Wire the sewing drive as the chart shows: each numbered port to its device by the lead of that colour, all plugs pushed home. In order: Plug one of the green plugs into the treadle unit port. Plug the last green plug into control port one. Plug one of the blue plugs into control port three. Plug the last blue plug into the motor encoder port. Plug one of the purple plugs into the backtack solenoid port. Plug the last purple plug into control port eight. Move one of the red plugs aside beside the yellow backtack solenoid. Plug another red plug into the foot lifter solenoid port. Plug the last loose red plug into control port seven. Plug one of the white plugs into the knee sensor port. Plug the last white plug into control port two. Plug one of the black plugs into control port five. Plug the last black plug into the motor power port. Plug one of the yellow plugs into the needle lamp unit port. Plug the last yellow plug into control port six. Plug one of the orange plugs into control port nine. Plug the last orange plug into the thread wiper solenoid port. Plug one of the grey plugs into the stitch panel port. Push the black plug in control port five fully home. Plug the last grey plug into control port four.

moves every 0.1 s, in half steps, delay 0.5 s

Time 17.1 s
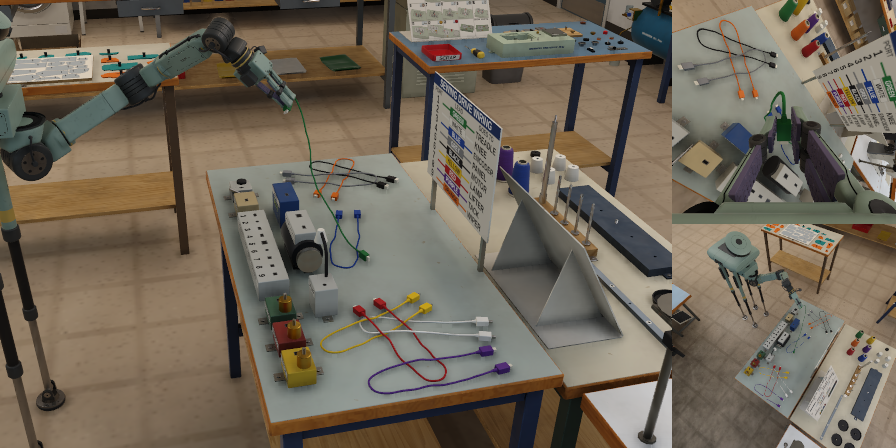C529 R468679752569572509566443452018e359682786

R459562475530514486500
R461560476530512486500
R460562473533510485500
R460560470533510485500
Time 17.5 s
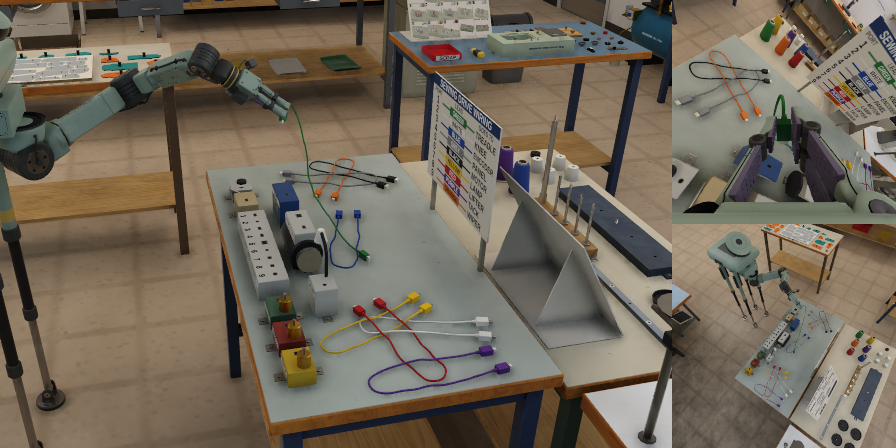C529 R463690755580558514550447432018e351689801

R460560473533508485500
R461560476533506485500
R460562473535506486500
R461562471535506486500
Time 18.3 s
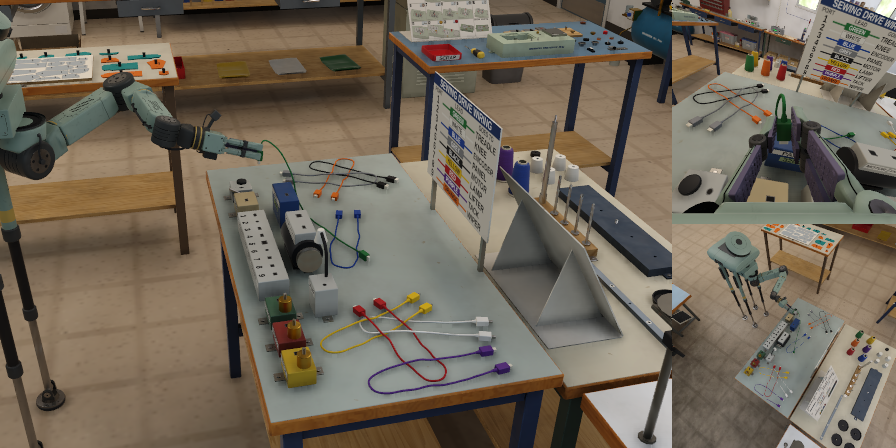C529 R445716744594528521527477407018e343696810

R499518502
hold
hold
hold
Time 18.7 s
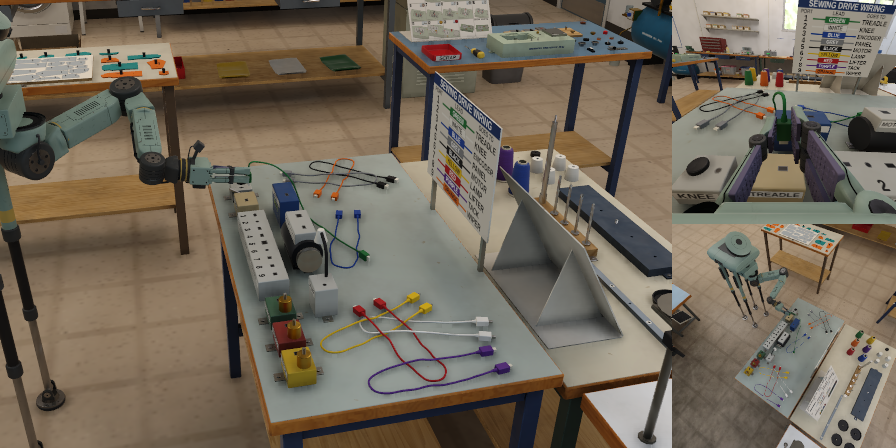C529 R437731738597514522523497403018e348699807

hold
hold
hold
hold
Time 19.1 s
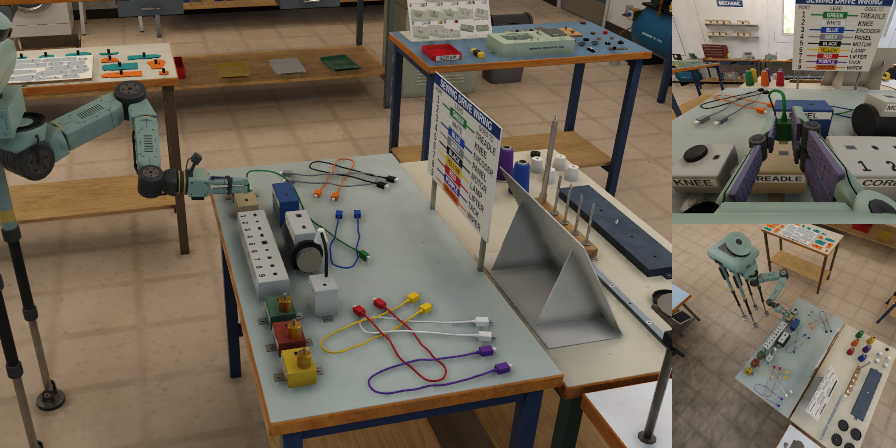C529 R437736738597512523523499403018e350701806

R498510499501500498500
R497518498502500497500
R498520499
R500514500
R500510500
R500508500
R500510500
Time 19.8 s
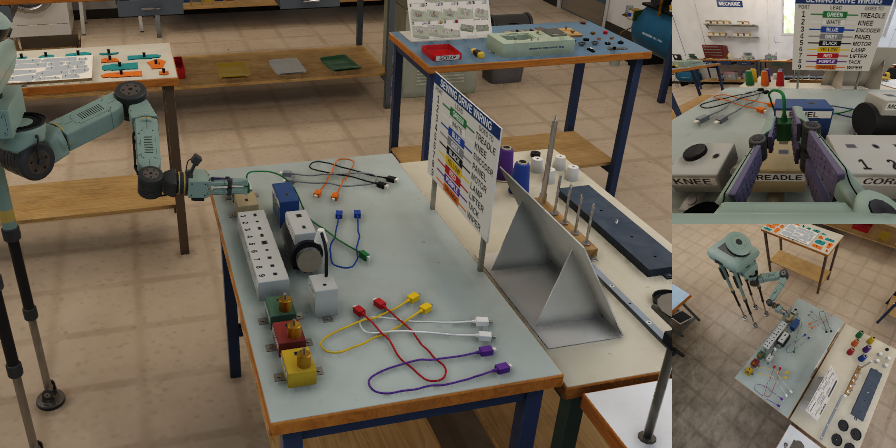C529 R436738738597512523523499403018e350701806

R500516500
R502520501501500503500
R502526501499500506500
R502528501497500508500
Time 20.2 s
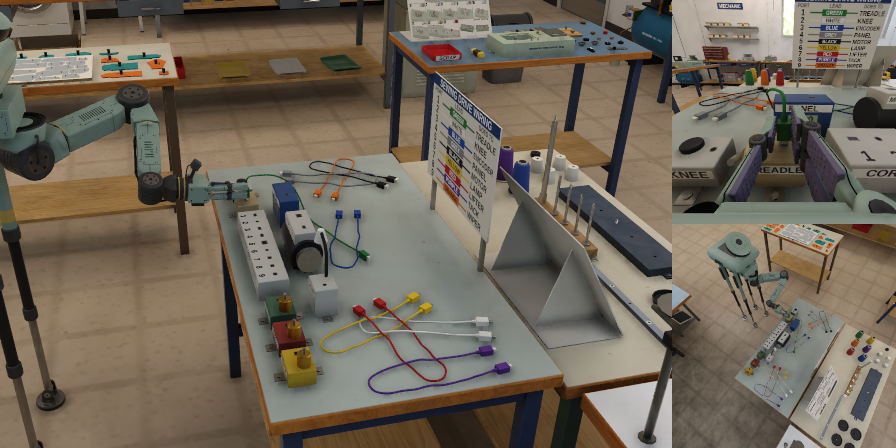C529 R436741738597511523523499403018e351704805

R502528501499500509500
R502524501499500509500
hold
hold
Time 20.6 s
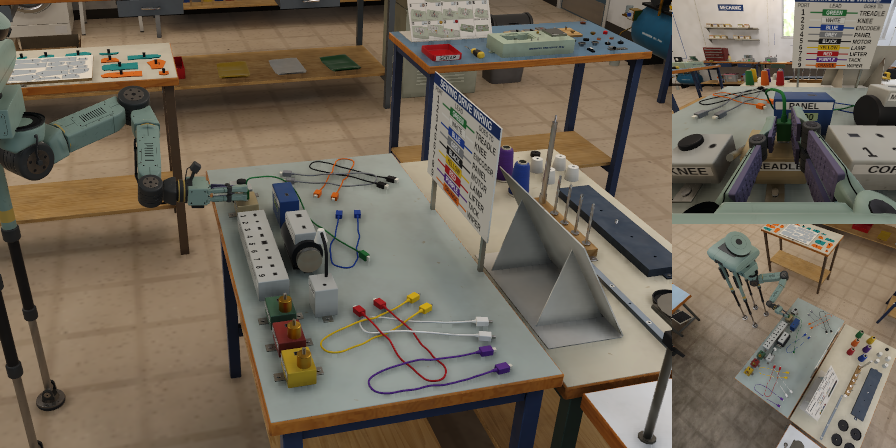C529 R436742738597510523523499403018e352705805

R502532501498500511500
R502536501499500513500
R502538501
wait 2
R502518501500500507500
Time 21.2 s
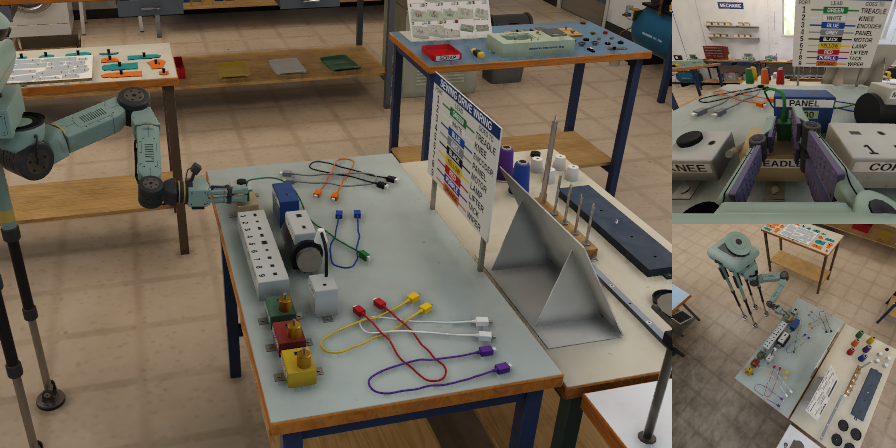C529 R436743738597511523523499403018e352706805

R502502501501500503500
R502498501
R502496501502500501500
hold
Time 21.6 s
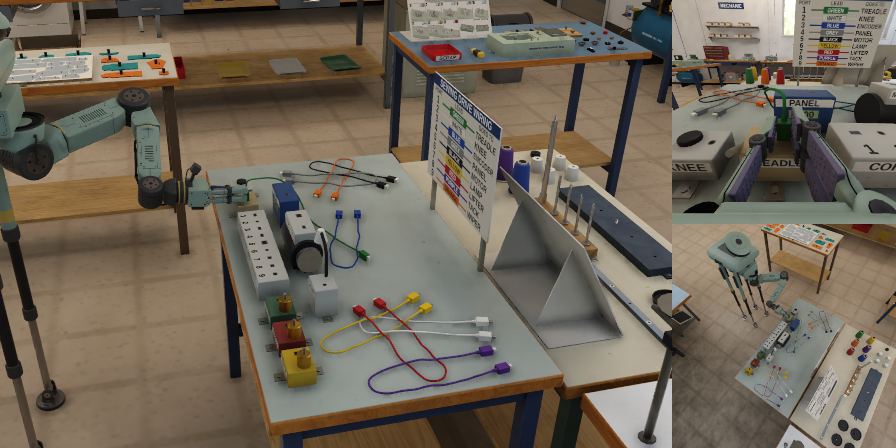C529 R436743738597511523524499403018e352706805

hold
R502498501501500498510
R500500500501500498508
hold
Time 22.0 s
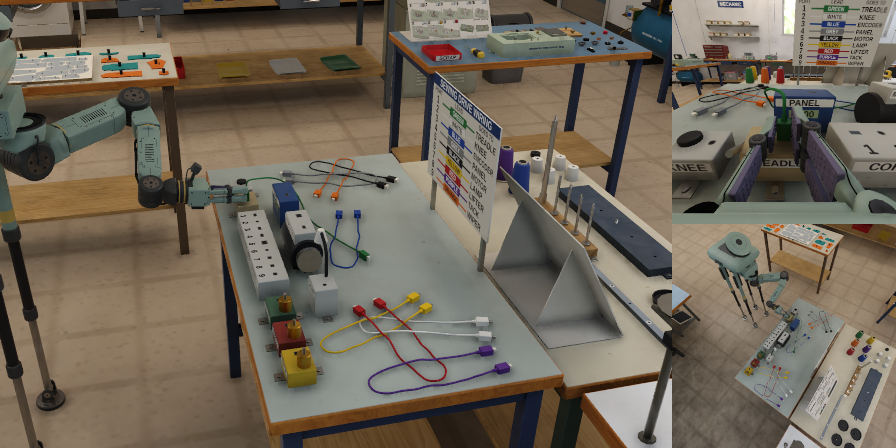C529 R436743738597512523524499403018e352706805

hold
hold
hold
hold
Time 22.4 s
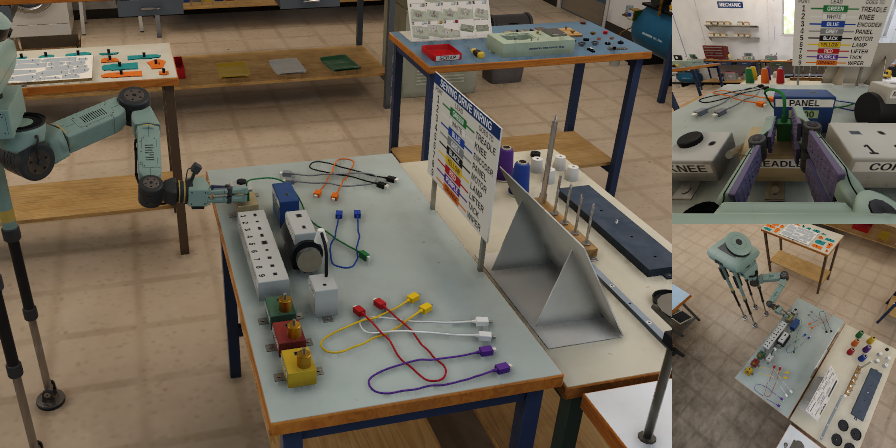C529 R436743738597511523524499403020e352706805

R475478494497500501500
R454454488493500503500
R461434490486502503500
R483424497478502505500e467470519
R497420501474500507500
R500426500474500507500
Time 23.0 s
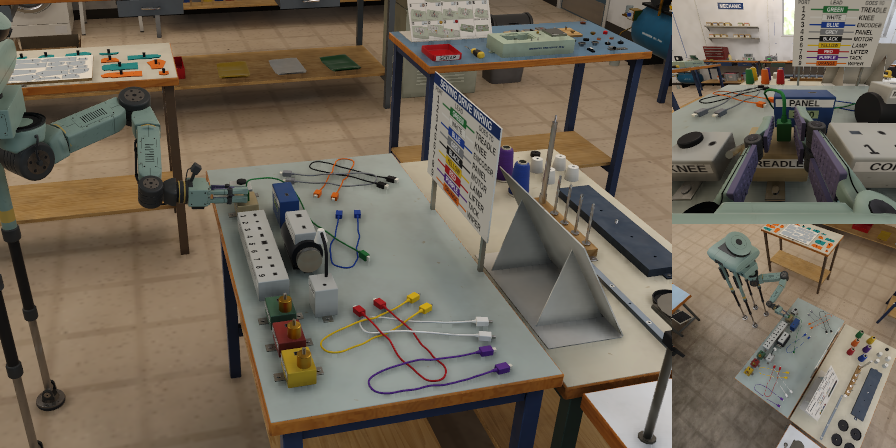C529 R436743738597511523524500403026e352706805

R500456500482500506500
R500486500
hold
hold
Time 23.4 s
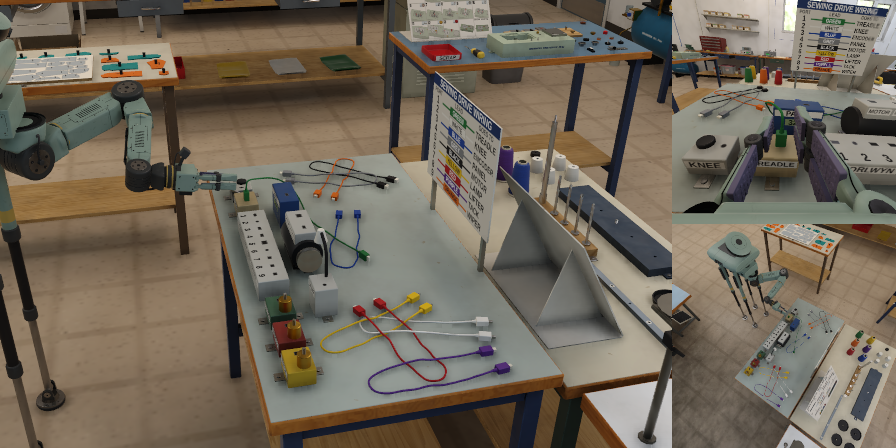C529 R429730736596516521523491403026e347700808

hold
B501497500
B504493500
B506488500
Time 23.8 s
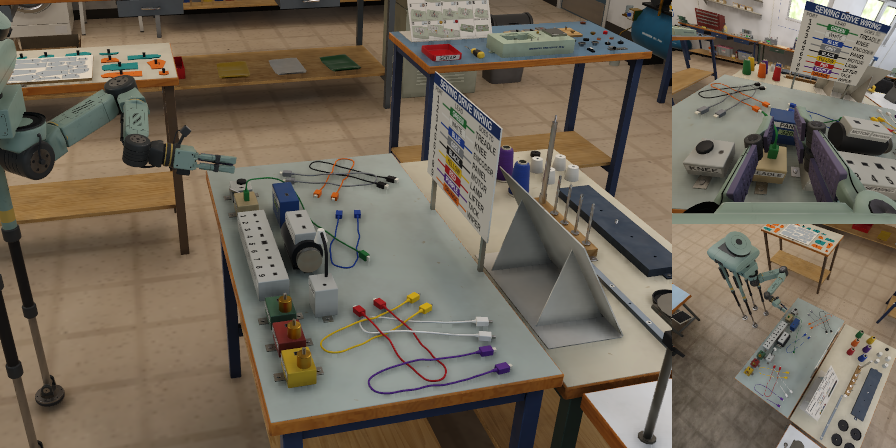C529 R429720736596523519524479405026e343698810

B509484500
B511479499
B513475499
B515471499
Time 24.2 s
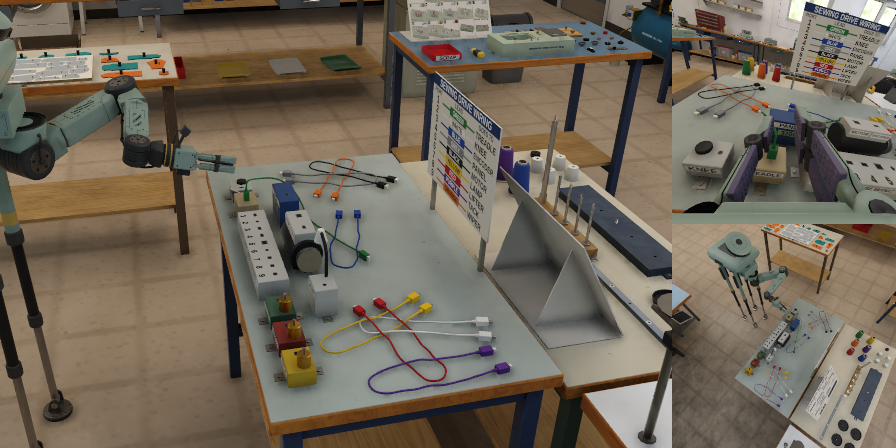C529 R429720735596522519523479405026e343698810

B517467500
B519464500
B520462499
B521460499
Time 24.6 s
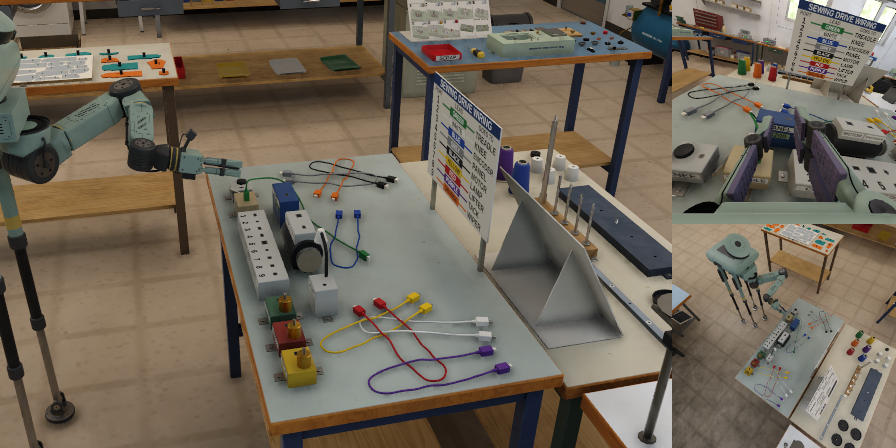C529 R435720728596522519523479405026e348698804

B522458499
B522458499
B522457499
B523457499
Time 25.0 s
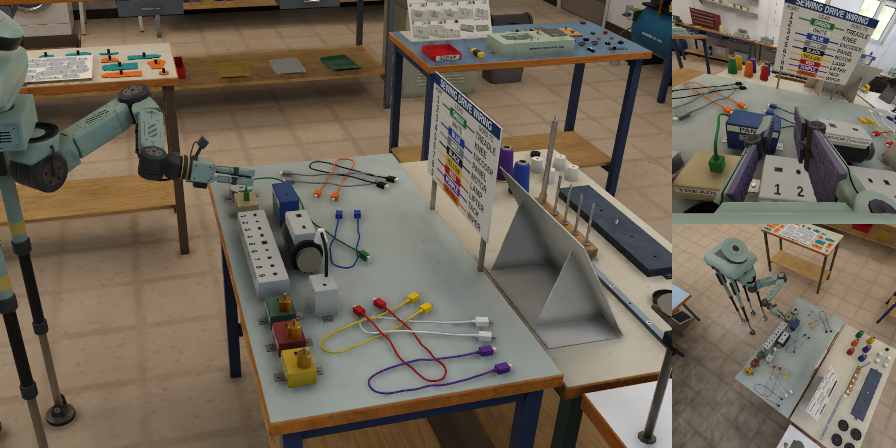C529 R445720715596522518523479405026e358698791

B523457499
B522458499
B521460500
B520462500
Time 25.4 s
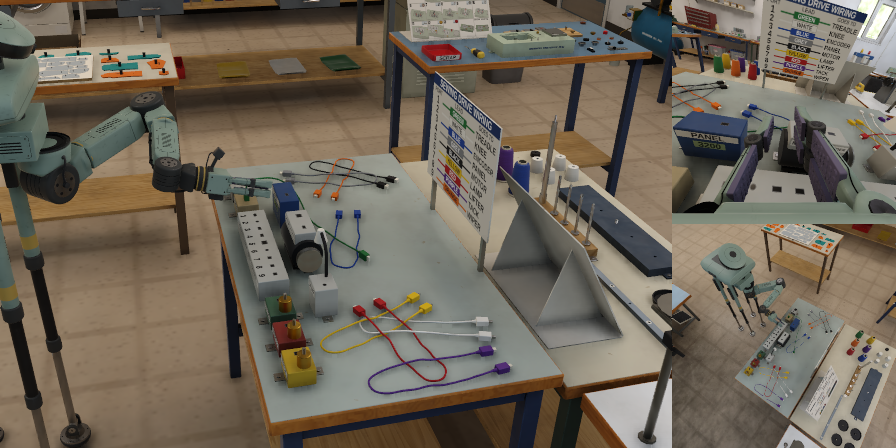C529 R457720698596522518523479405026e370698775

B518465499
B517467499
B515471500
B513475500
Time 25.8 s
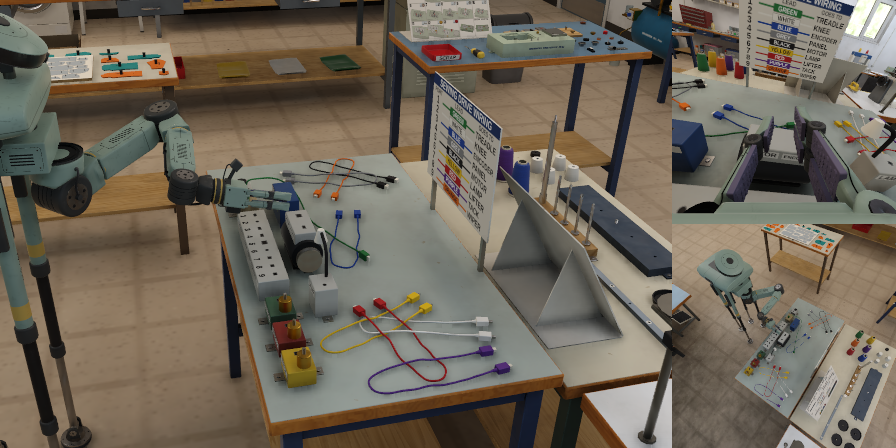C529 R470720681596522518523479405026e383698758

B511480499
B508484499
B506488500
B504493500
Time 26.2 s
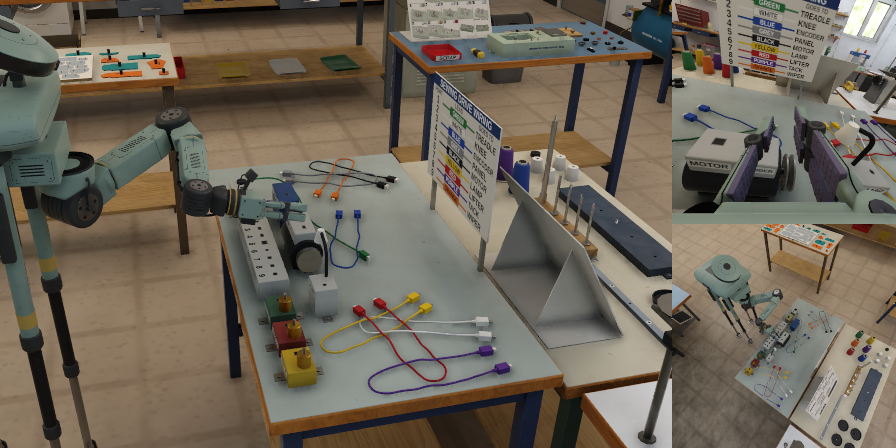C529 R480720667596522518523479405026e394698743

hold
hold
hold
hold
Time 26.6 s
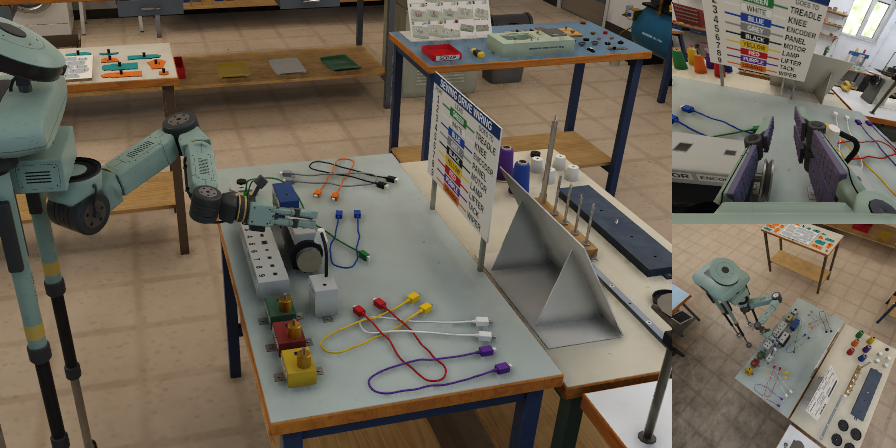C529 R486720659596522518522479405026e400698735

hold
R506468506492500505500
R513442510485502509500
R517458515477502514500
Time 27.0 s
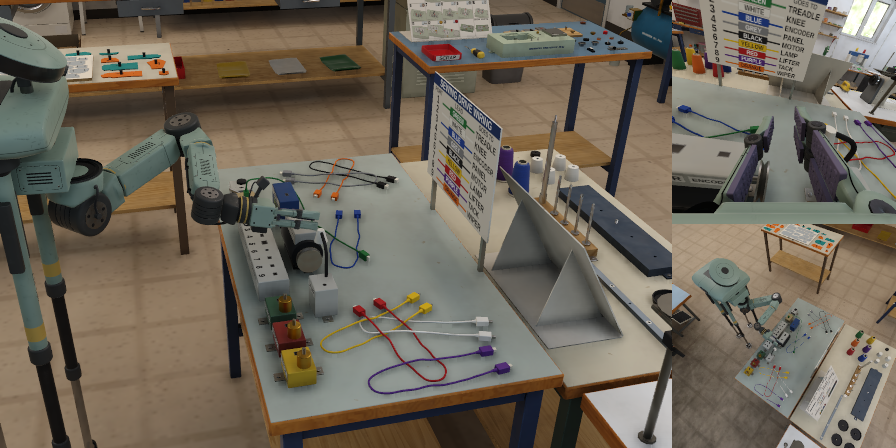C529 R486720658596522518522479405026e402698733

R521498520471500517500
R524520522470500519500
R524524522471500520500
R522524521471498520500
R522526521471496520500
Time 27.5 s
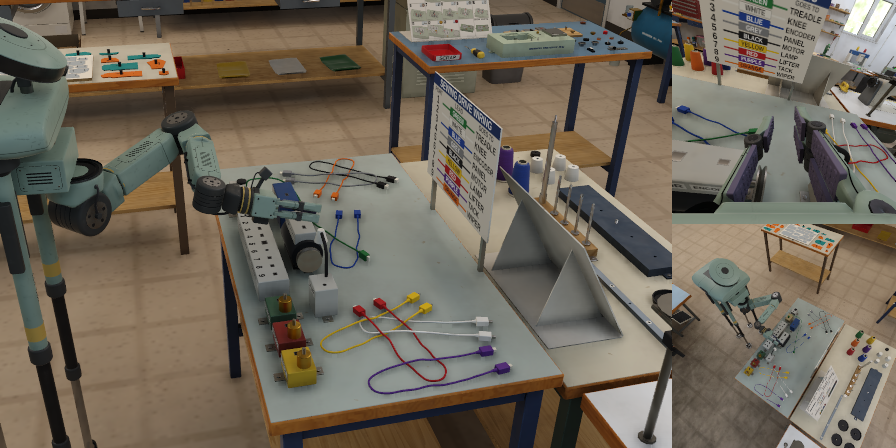C529 R488714659595527516523475406026e399697735

R522528521471496520500
R521528523472494523500
R522526521472494523500
R523526519473494521500
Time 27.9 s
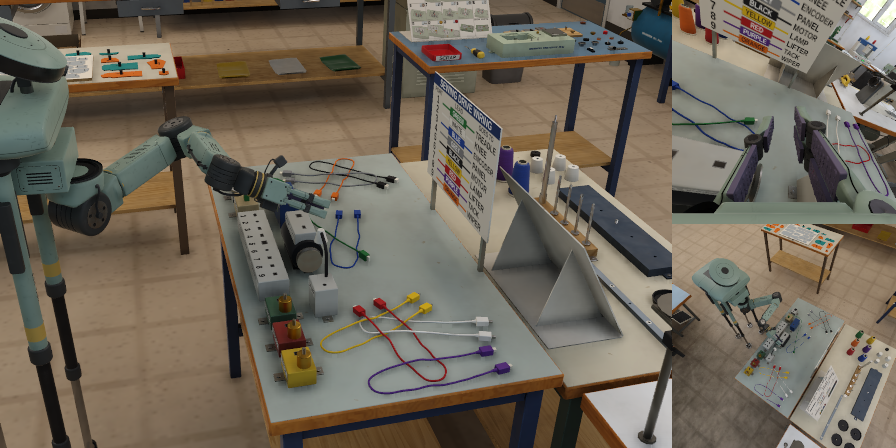C529 R493716663590543508528459413026e397703738

R522528521475492522500
R522528521475490525500
R522524521475490525500e516504489
R522524521477490526500
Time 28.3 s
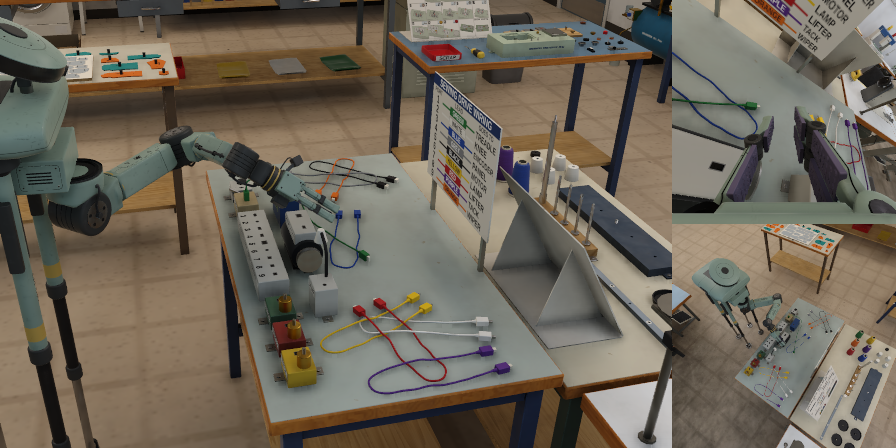C529 R497722668582558501538447425026e397710739

R521526523477490526500
R522526521480488525500
R524528522479488527500
R522526521480488528500
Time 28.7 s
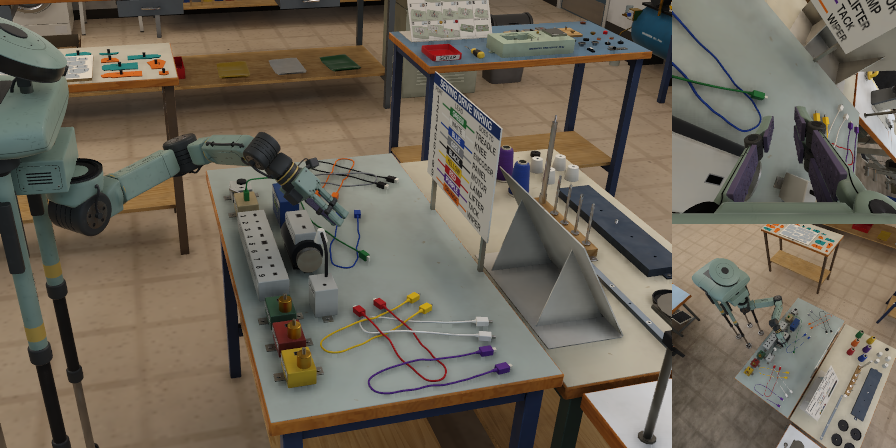C529 R503728672570571492552441438026e399715738

R520526522481486526500
R522524521483486527500
R522526521485486528500
R522526521485486528500
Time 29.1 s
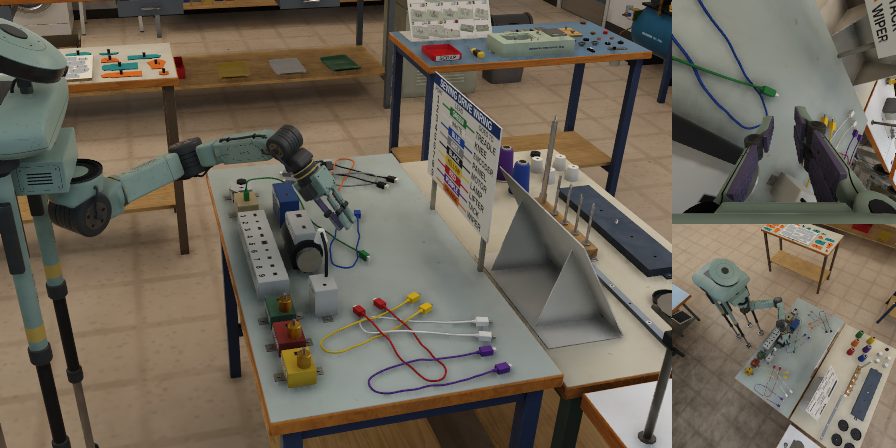C529 R507733677556581485568444453026e404716735

R521524523487484529500
R521522520487478529500e535482458
R511514512481448531500e521486473
R504506505478416531500e505494492
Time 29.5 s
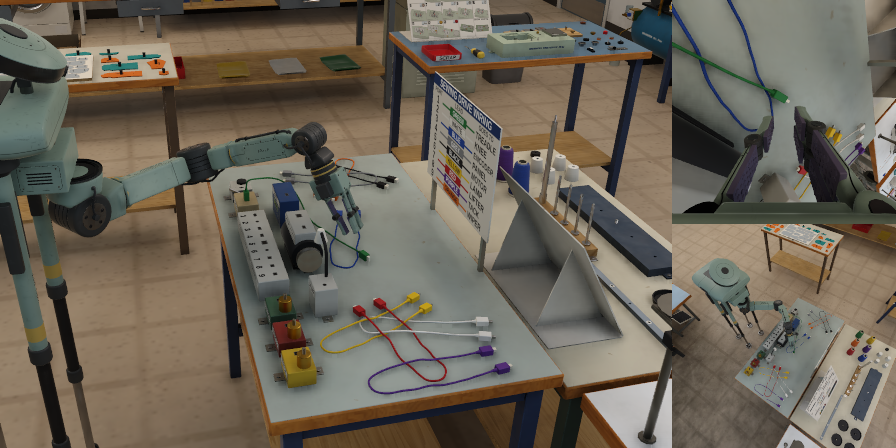C529 R512739682540589477583454468026e410717729

R500502500478402531500
R500498500479406530500
R500500500488442519500
R500500500496478507500
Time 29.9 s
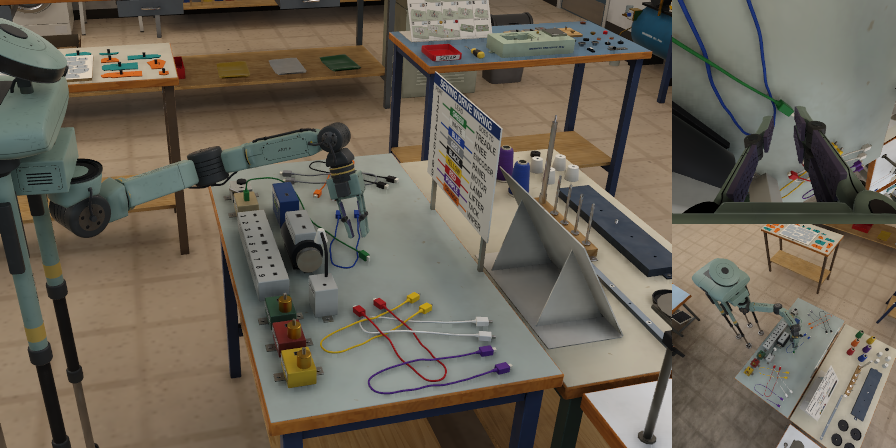C529 R517744686523593471594471483026e418715720

hold
hold
hold
R506526490
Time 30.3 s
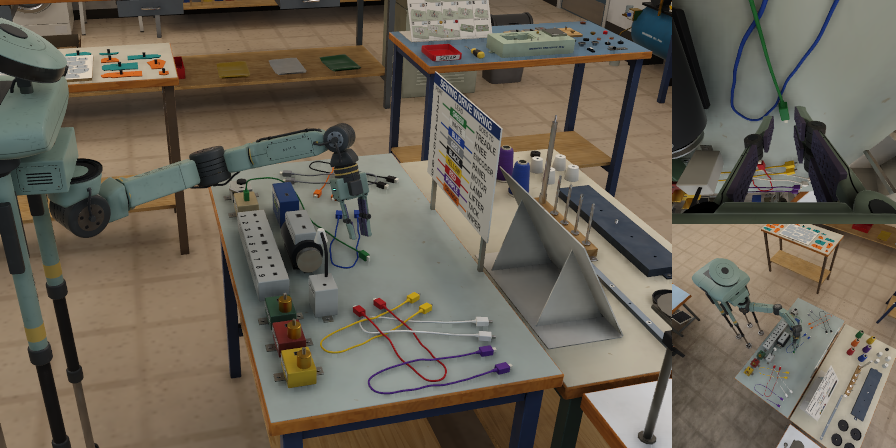C529 R518745686521593470587497549026e419714719

R512548481498502499500e502520497
R509552485
R504536498
R500524500
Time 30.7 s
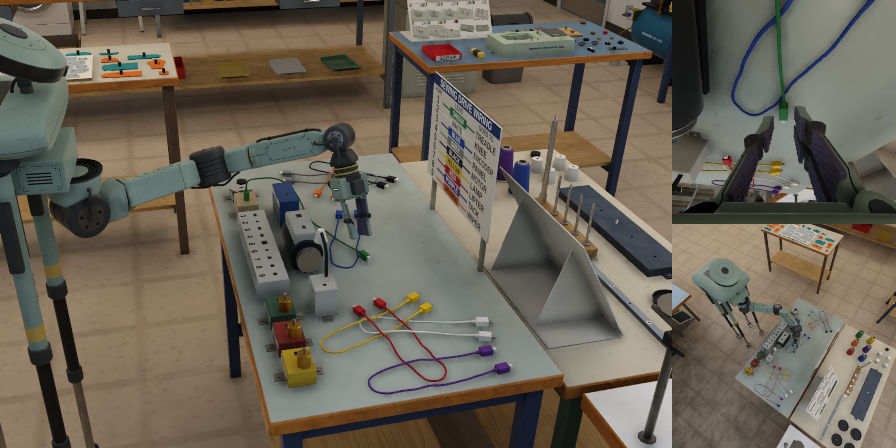C529 R518745686521593470582500558026e419715719

R499514502
hold
R500502500
R501500498500500500482
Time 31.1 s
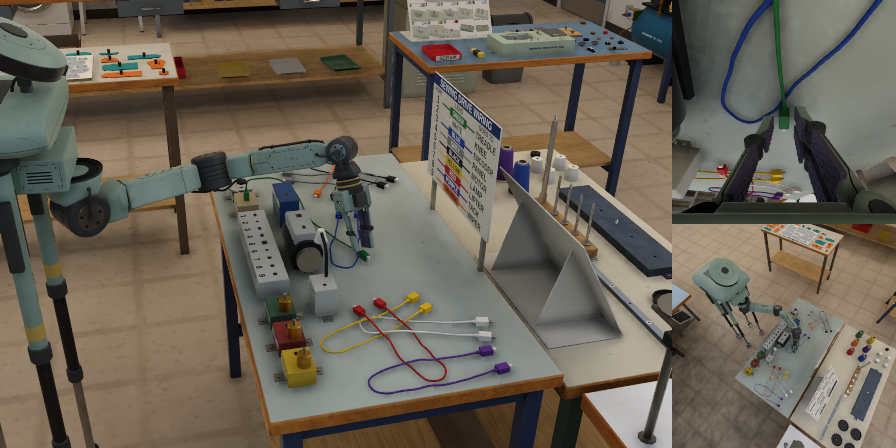C529 R519753684521593469582500557026e420718718

hold
hold
hold
hold
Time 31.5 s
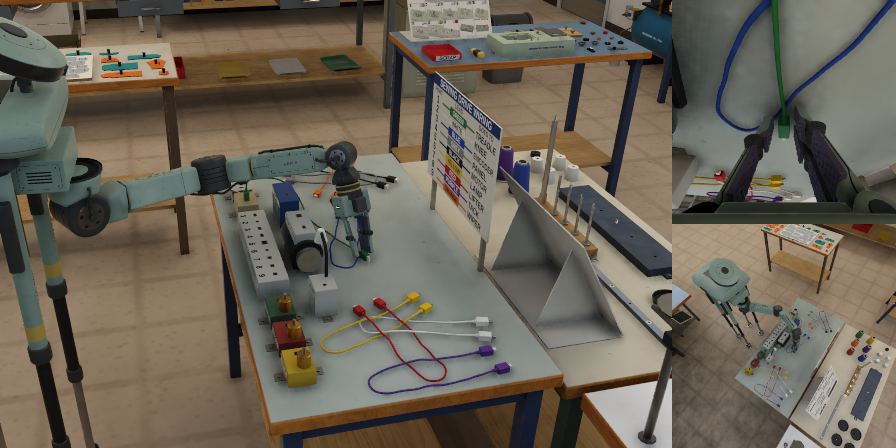C529 R519756684521593469582500557026e420720719

hold
hold
hold
R500498500
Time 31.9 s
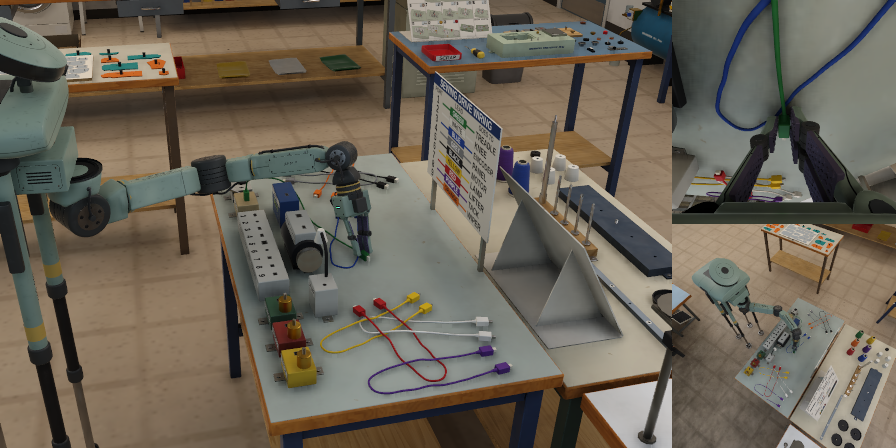C529 R519756684521593469582500557015e420720719

R500480500
R500462500
R500448500
R500444500
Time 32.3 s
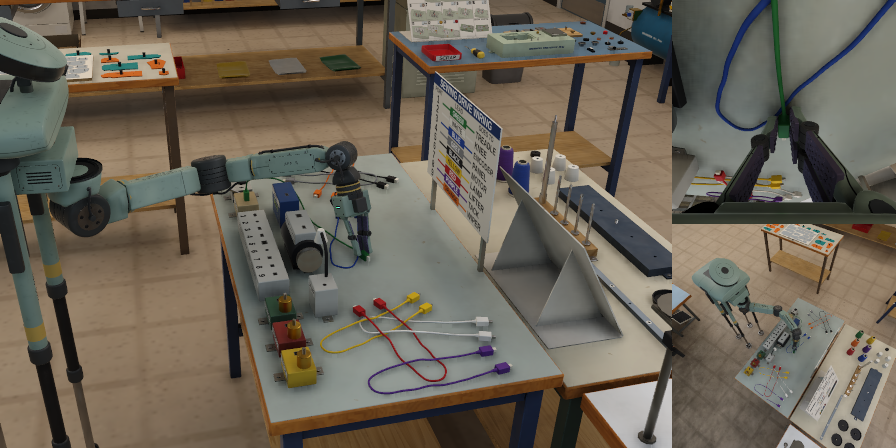C529 R519756684521593469582500557014e420720719

R500444500
R500446500
R500466500e501476494
Re498486499
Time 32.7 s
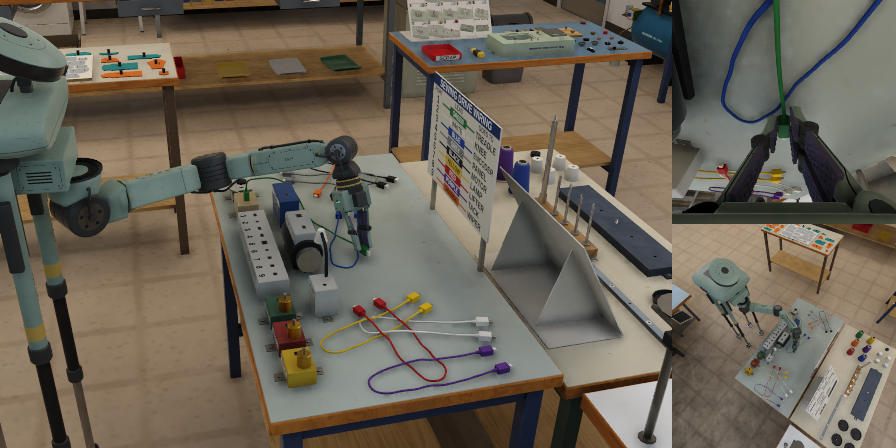C529 R519751684521593469582500557014e420718718

hold
hold
R500500500490458513500
R500500500480414528500
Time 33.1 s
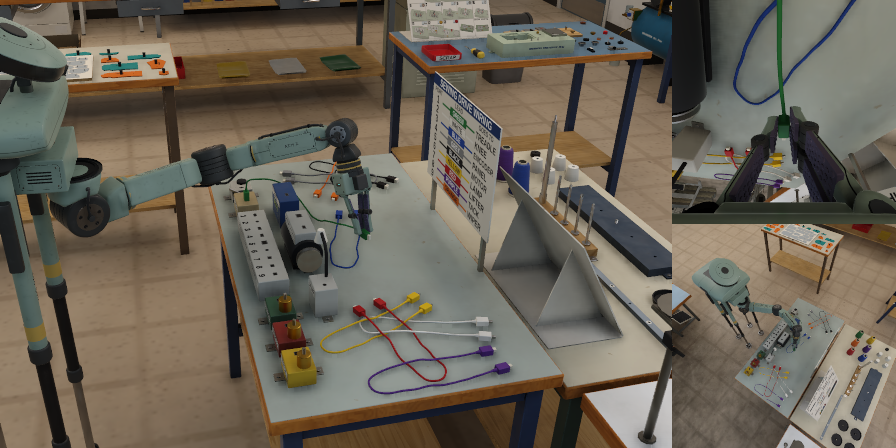C529 R519739684521593469582500557014e421712716

R500500500477400533500e500494500
R500500500477398533500
R500500500476400532500
R500502500476400532500e499498502
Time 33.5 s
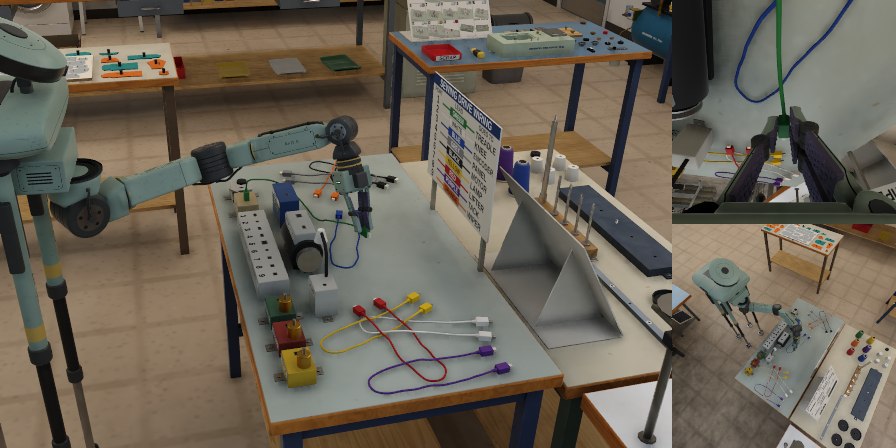C529 R519739684521593469580502560014e421710716

R500500500476400532500
R496496502476402532500
R476488516474432524500e478504528
R453480530473460514500e457512554
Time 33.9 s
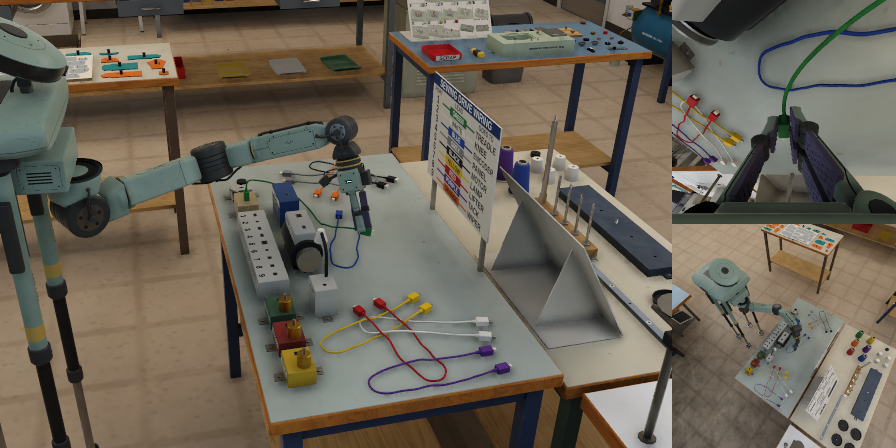C529 R519738684522593470515527595014e421710716

R442474537471474508500e448518562
R442474537471478508500
R443476535472480511500
R442474537471480513500
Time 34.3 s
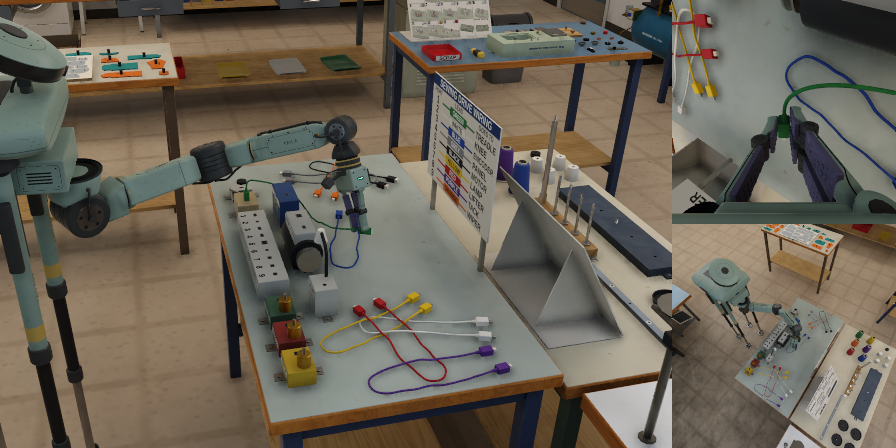C529 R518738684522592469444538573014e421710717

R441474534472480511500
R441476534473480514500
R441480531472482515500e449524532
R439486530472482515500e445528532
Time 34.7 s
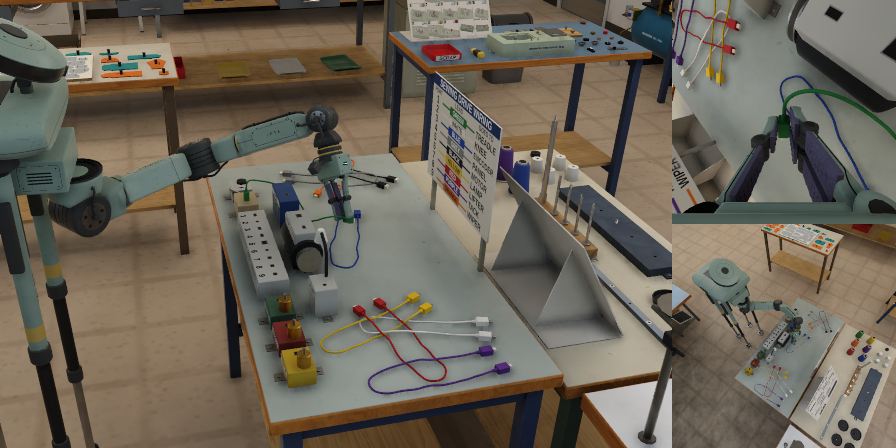C529 R507733692524586455427546551014e410713729

R437494529472482515500e443530531
R438498528472484515500
R436500524472484518500
R437502522472486518500
